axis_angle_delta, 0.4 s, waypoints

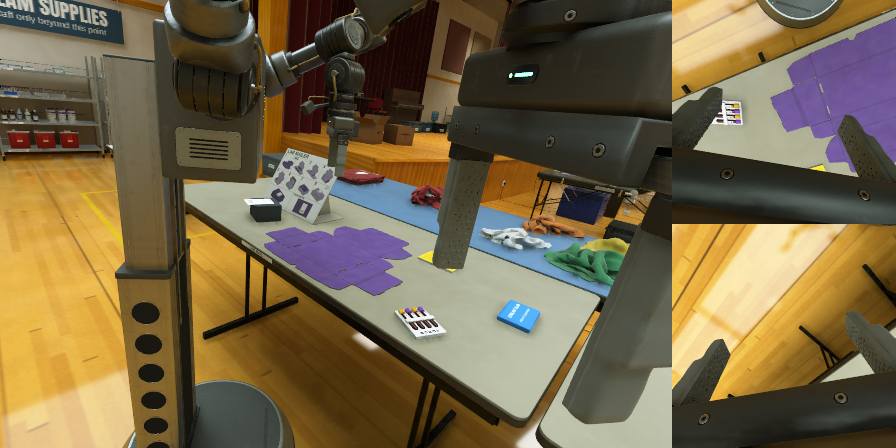R 289 -721 1231, 0 0 -100, 0 100 0, 110. L 317 -20 1167, 0 0 -100, 0 100 0, 110. Base. Camera 167 -862 1319, 18 92 -33, 98 -16 11

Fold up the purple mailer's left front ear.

right position: -0.1 0.0 0.0; rotation: -0.41 -0.91 0.06 0.1
left position: 0.0 0.0 0.0
base: 0.0 0.0 14.0
